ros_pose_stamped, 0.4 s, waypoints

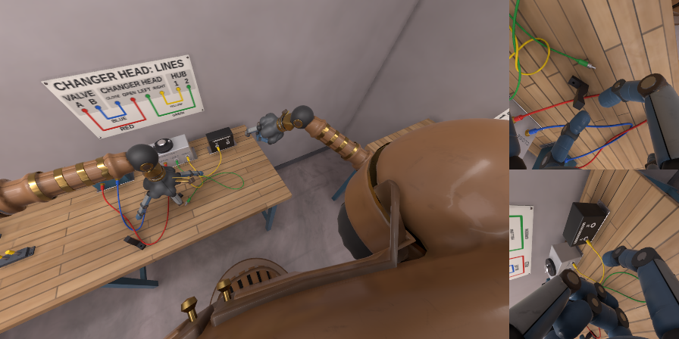R 665 -303 229, 63 38 -67, -77 29 -56, 0, tips 0 28 136, 30 0 179, 0 -25 91, -30 0 179. L 563 136 139, 10 4 -99, -94 -33 -11, 24, tips 0 22 163, 146 0 157, 0 -22 163, -146 0 158. Base. Camera 101 -33 809, 52 -25 -81, -44 -90 0
right_pose: {position: {x: 0.6648, y: -0.3033, z: 0.2287}, orientation: {x: -0.593, y: 0.697, z: -0.065, w: 0.398}}
right_gripper: {position: 0.0000}
right_thumb: {thumb_x: 0.0000, thumb_y: 0.0278, thumb_z: 0.1365}
right_index: {index_x: 0.0296, index_y: 0.0001, index_z: 0.1793}
right_middle: {middle_x: 0.0000, middle_y: -0.0246, middle_z: 0.0914}
right_ring: {ring_x: -0.0298, ring_y: 0.0005, ring_z: 0.1788}
left_pose: {position: {x: 0.5628, y: 0.1357, z: 0.1391}, orientation: {x: -0.815, y: 0.576, z: -0.030, w: 0.046}}
left_gripper: {position: 0.0241}
left_thumb: {thumb_x: 0.0000, thumb_y: 0.0219, thumb_z: 0.1631}
left_index: {index_x: 0.1460, index_y: 0.0001, index_z: 0.1571}
left_middle: {middle_x: -0.0002, middle_y: -0.0218, middle_z: 0.1626}
left_ring: {ring_x: -0.1456, ring_y: 0.0000, ring_z: 0.1578}
base: {forward: 0.0000, left: 0.0000, turn_left: 0.000}

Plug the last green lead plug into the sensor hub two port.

right_pose: {position: {x: 0.6692, y: -0.3250, z: 0.2347}, orientation: {x: -0.580, y: 0.705, z: -0.063, w: 0.403}}
right_thumb: {thumb_x: 0.0000, thumb_y: 0.0339, thumb_z: 0.1218}
right_index: {index_x: 0.0295, index_y: 0.0002, index_z: 0.1794}
right_middle: {middle_x: 0.0000, middle_y: -0.0231, middle_z: 0.1043}
right_ring: {ring_x: -0.0298, ring_y: 0.0004, ring_z: 0.1783}
left_pose: {position: {x: 0.5441, y: 0.0994, z: 0.1084}, orientation: {x: -0.879, y: 0.478, z: -0.003, w: 0.011}}
left_gripper: {position: 0.0244}
left_thumb: {thumb_x: 0.0000, thumb_y: 0.0218, thumb_z: 0.1632}
left_index: {index_x: 0.1454, index_y: 0.0001, index_z: 0.1579}
left_middle: {middle_x: -0.0002, middle_y: -0.0217, middle_z: 0.1627}
